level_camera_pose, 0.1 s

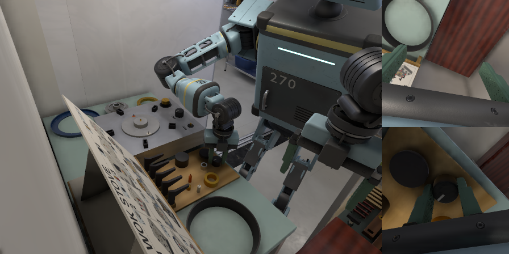R 139 597 625, 0 100 -1, 100 0 1, 35. L 258 327 295, 0 100 0, 75 0 -66, 110. Base. Camera 1426, 4 59 81, 100 -8 0
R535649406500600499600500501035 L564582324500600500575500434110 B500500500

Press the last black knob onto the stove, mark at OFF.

R535649406500600499600500501025
